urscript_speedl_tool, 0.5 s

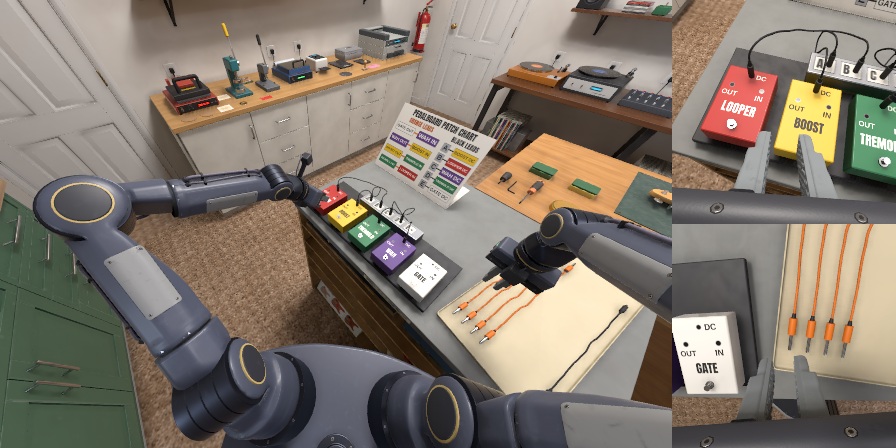R 384 507 245, -2 100 9, 66 8 -74, 17. L -47 509 548, 45 70 55, 77 0 -64, 22. Base. Camera 688, 0 77 64, 100 0 0

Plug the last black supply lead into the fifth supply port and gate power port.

speedl(in_tool([-0.004, 0.230, -0.006, -0.03, -0.57, 0.20]), a=5) # right
rq_move(216) # right
speedl(in_tool([0.000, 0.000, 0.000, 0.00, 0.00, 0.00]), a=5) # left
rq_move(203) # left
set_base([0.000, 0.000, 0.000])
